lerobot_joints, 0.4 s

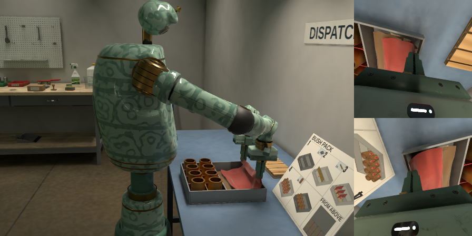R joints 68 16 -90 69 100 -92 -8, 481 -89 93, -6 0 -100, -100 0 6, 3. L joints 50 15 -59 72 87 -114 -8, 478 111 92, -6 0 -100, 100 0 -6, 3. Torso joints 482. Base. Camera 10 -1249 634, 11 96 -24, 99 -10 1
{"right_j1.pos": 67.6, "right_j2.pos": 16.3, "right_j3.pos": -90.5, "right_j4.pos": 69.1, "right_j5.pos": 100.3, "right_j6.pos": -91.6, "right_j7.pos": -8.2, "right_grip.pos": 2, "left_j1.pos": 49.7, "left_j2.pos": 15.1, "left_j3.pos": -59.1, "left_j4.pos": 71.6, "left_j5.pos": 86.7, "left_j6.pos": -114.0, "left_j7.pos": -7.6, "left_grip.pos": 2, "t1.pos": 481.5, "forward.pos": 0.0, "left.pos": 0.0, "turn_left.pos": 0.0}

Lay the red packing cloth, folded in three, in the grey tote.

{"right_j1.pos": 65.6, "right_j2.pos": 12.6, "right_j3.pos": -89.5, "right_j4.pos": 59.6, "right_j5.pos": 107.6, "right_j6.pos": -95.6, "right_j7.pos": -13.4, "right_grip.pos": 0, "left_j1.pos": 50.3, "left_j2.pos": 11.8, "left_j3.pos": -59.1, "left_j4.pos": 62.6, "left_j5.pos": 91.9, "left_j6.pos": -116.9, "left_j7.pos": -9.9, "left_grip.pos": 0, "t1.pos": 481.5, "forward.pos": 0.2, "left.pos": -0.1, "turn_left.pos": 0.0}
